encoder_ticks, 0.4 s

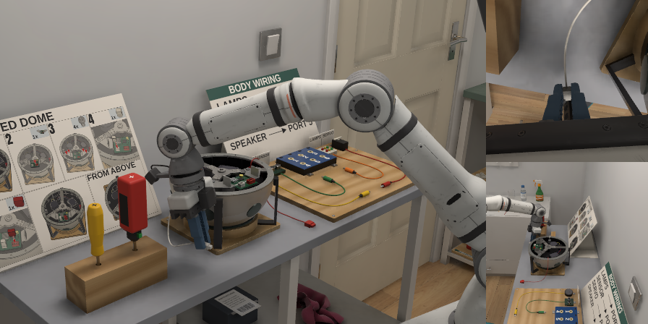R joints -46 40 73 2 81 -168, 466 426 63, -19 -14 -97, 55 -84 1, 11. Torso joints 387. Base. Camera -699 1090 795, 77 -50 -38, -53 -84 3
1530,2502,2881,2073,2964,132,11,387,0,0,2048

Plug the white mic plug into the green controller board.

1511,2342,3062,1986,2749,231,0,387,0,0,2048
